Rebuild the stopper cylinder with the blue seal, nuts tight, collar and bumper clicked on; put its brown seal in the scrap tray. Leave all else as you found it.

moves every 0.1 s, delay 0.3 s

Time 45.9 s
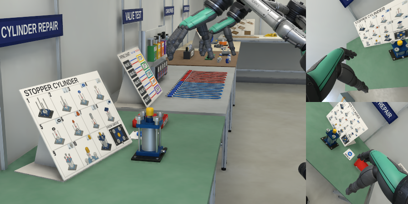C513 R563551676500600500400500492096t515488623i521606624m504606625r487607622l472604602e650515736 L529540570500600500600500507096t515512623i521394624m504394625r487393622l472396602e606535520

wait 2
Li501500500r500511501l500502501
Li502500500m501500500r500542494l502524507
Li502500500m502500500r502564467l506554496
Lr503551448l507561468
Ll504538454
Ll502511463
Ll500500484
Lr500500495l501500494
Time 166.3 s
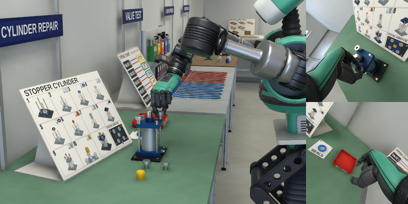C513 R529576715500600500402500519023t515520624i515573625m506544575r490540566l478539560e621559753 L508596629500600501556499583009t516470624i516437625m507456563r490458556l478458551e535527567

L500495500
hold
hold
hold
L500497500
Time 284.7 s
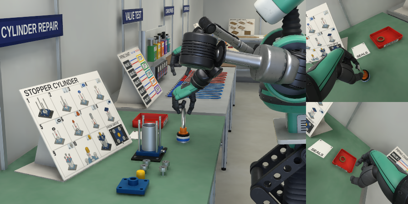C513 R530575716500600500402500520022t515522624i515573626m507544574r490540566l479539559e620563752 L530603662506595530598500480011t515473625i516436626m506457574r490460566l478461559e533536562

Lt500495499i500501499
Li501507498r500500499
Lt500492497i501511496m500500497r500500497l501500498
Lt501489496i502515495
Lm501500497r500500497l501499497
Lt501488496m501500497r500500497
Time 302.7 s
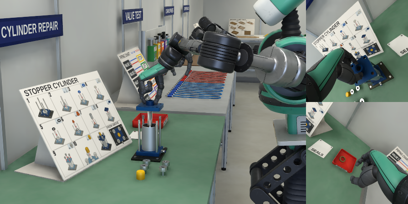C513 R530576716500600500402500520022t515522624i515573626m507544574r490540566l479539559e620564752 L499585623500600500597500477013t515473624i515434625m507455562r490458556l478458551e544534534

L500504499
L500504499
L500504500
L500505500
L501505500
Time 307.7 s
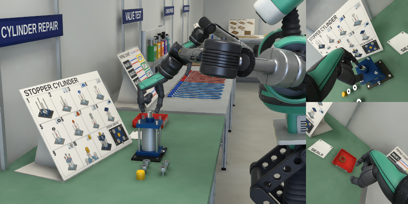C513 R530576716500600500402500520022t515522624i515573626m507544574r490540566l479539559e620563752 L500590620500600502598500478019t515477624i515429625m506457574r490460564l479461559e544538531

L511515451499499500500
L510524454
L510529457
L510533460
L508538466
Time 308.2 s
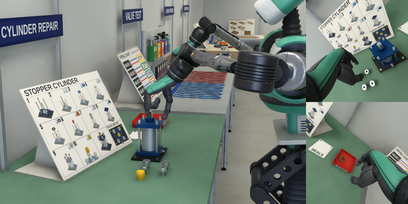C513 R530575716500600500402500520022t515522624i515573626m507544574r490540566l479539559e620563752 L506592594500600500598500480019t515477624i515429625m506457574r490460566l479461560e562542512

L506539475
L503536488
L501527497
L500514500
L500504500
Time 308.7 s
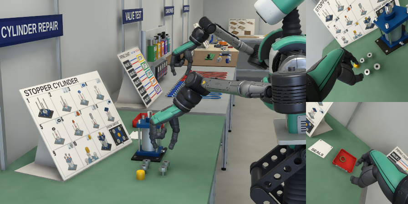C513 R530575716500600500402500520022t515522624i515573626m507544574r490540566l479539559e620563752 L510611577500600500598500480019t515477624i515429625m506457574r490460566l479461560e582552502

hold
hold
L499508501t500503500i500498500
L498516501
L499518501t500502500
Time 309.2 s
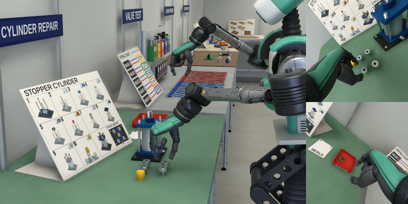C513 R530575716500600500402500520022t515522624i515573626m507544574r490540566l479539559e620563752 L510616577500600500598500480019t515477624i515429625m506457574r490460566l479461560e582552502

L500516500
L500514500
L500513500
L501508500
L501503500500501500500
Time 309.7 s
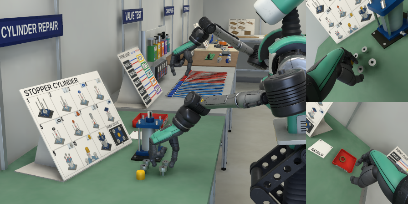C513 R530576716500600500402500520022t515522624i515573626m507544574r490540566l479539559e620563752 L510624577500600500598500480022t515479624i515427626m506456574r490460566l479461560e579553503

hold
hold
L500499500t500497500i500503500
Lt500491500i500509500
Lt500493500i500508500
Lt501495499i501506499m500500499r500500499l500500499
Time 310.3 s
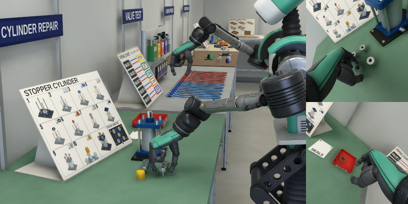C513 R530575716500600500402500520022t515522624i515573626m507544574r490540566l479539559e620563752 L510627577500600500598500479022t515479624i515427626m506456574r490460566l479461560e578554503

Lt500499500i500503500m500500501r500500501l500501500
hold
Lt500496499i500506499m500500499r500499500
Lt500491498i501510497m500500497r500500497l501500497
Lt501489497i502511496
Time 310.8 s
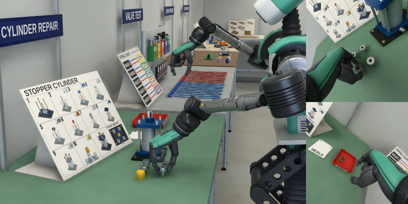C513 R530575716500600500402500520022t515522624i515573626m507544574r490540566l479539559e620563752 L510627577500600500598500479012t515472624i516435625m506457574r490460565l479461559e578554503

Lm500500497r500500497
L500497500t501488497i501510497m500500497r500500497l501499497
L500484500500499500500m500500497r500500497
L500469500500498500500m500500497r500500497l500500498
L500457500500493500500i502511497m500500497r500500497l500500498
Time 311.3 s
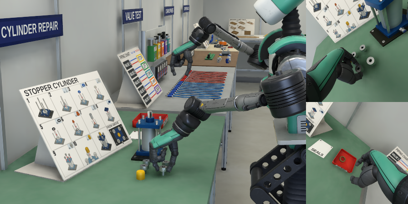C513 R530575716500600500402500520022t515522624i515573626m507544574r490540566l479539559e620563752 L510627577500600500598500479010t515471624i516437625m506456571r490460563l479461557e578554503

L499451502500486500500
L495453512500476500500m500500497r500499497l500499498e469486512
L490458524500467499500e445476527
L484462532499462499500m500500497l500499499
L482467537499459500500
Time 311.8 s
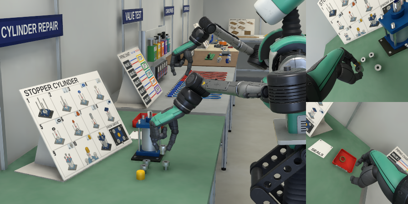C513 R530575716500600500402500520022t515522624i515573626m507544574r490540566l479539559e620563752 L510608578500600500600500495010t515471624i516437625m506456567r491460559l479461553e580552503

L482470540499457500500m500499498r499499499l500499499
L483475542500456500500e450471575
L482484545500455500500e462466583
L480493546499455500500r500498499l500499500e475465588
L481499543499458500500e486475583
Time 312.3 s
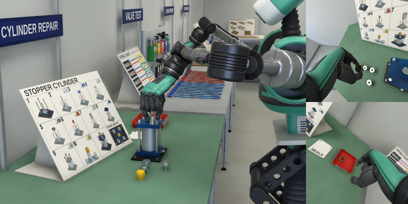C513 R530576716500600500402500520022t515522624i515573626m507544574r490540566l479539559e620564752 L501590595501600500578499563010t515471624i516437625m507456563r490459557l478459551e548538526

L484502536500463501500e495486570
L490509522500477501500e499495546
L496516509e501498522
L499512501e501498507
hold
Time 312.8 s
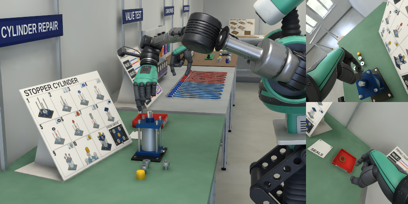C513 R530576717500600500402500520022t515522624i515573626m507544574r490540566l479539559e620564752 L491589617500600499514501599010t515471624i516437625m507455563r490457556l478458551e536524568

hold
hold
hold
L500501500
L500503499501500500500
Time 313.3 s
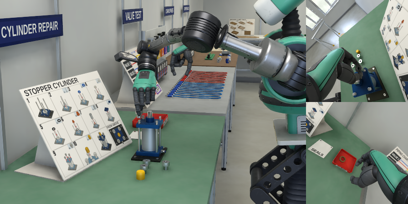C513 R530575716500600500402500520022t515522624i515573626m507544574r490540566l479539559e620564752 L491593618500600499512501599010t515471624i516437625m507455563r490457556l478458551e536524574

L500505499
L501505499
L501504500
L500504500t502489497i501510497
L500504500
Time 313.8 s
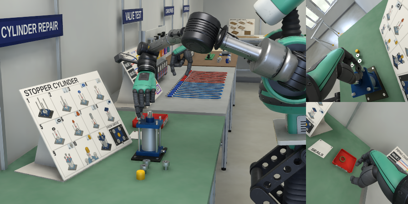C513 R530575716500600500402500520022t515522624i515573626m507544574r490540566l479539559e620564752 L491594618500600500512500599010t515471624i516437625m507455563r490457556l478458551e536524573

L500505500
L501505500
L501504500
L500503500
L500499500
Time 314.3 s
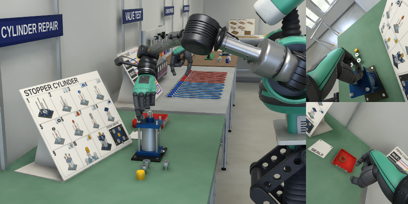C513 R530575716500600500402500520022t515522624i515573626m507544574r490540566l479539559e620564752 L491597618500600500512500599010t516471624i515437625m507455563r490457556l478458551e535526574

L500499500
hold
hold
hold
hold
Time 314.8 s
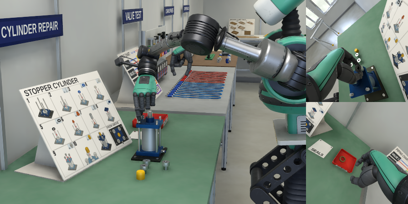C513 R530575716500600500402500520022t515522624i515573626m507544574r490540566l479539559e620564752 L491597618500600500512500599010t516471624i515437625m507455563r490457556l478458551e535526573

L500500500500501500500t501487497i502513497
L500500500500503500500t501484496i502516495
L500500500500507500500i503517495
L499500500500514500500t501484495
L499500499500532501500t501484495i503518494
L498500499500550501500e508485466
L498500499500559500500
L498499499500560500500e513492452
